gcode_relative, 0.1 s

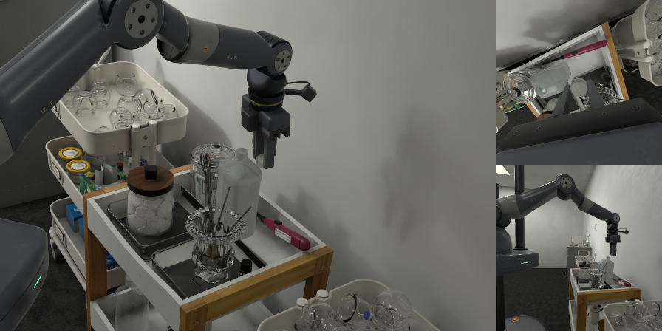R 442 525 831, 6 6 -100, 66 -75 0, 30. Camera 596 -644 1515, -13 85 -51, 97 21 10

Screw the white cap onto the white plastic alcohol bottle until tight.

G91 G1 X-17.3 Y11.6 Z-2.7 A0.9 B-1.4 C1.3 S0.0
